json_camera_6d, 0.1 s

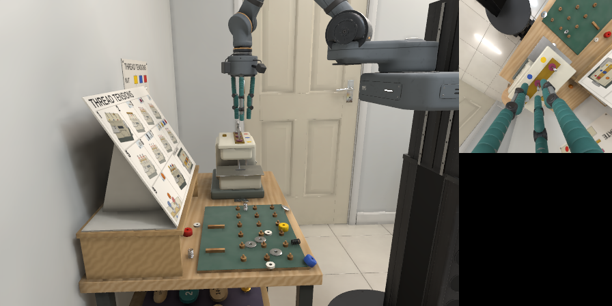R 45 -131 1040, 1 96 27, -13 27 -95, 33. Base. Camera 413, -2 -96 -26
{"arm": {"position": [0.045, -0.131, 1.040], "rotation": [0.991, 0.028, -0.131, -0.134, 0.270, -0.953], "gripper": 0.033}, "base": [0.000, 0.000, 0.000]}

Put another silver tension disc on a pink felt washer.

{"arm": {"position": [0.058, -0.116, 0.989], "rotation": [0.998, 0.004, -0.069, -0.068, 0.263, -0.962], "gripper": 0.033}, "base": [0.000, 0.000, 0.000]}
